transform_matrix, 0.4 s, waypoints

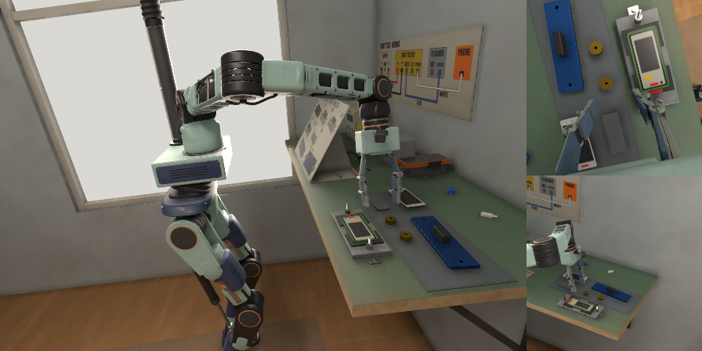R 523 -253 61, 0 -24 -97, -100 -1 0, 69. Base. Camera 232 -957 436, -2 93 -36, 99 -3 -12
matrix: 0.013 -1.000 -0.001 0.523 -0.970 -0.012 -0.244 -0.253 0.244 0.005 -0.970 0.061; gripper: 0.069
base: 0.000 0.000 0.000

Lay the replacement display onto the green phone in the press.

matrix: 0.033 -0.999 0.001 0.622 -0.999 -0.033 -0.001 -0.182 0.001 -0.001 -1.000 0.057
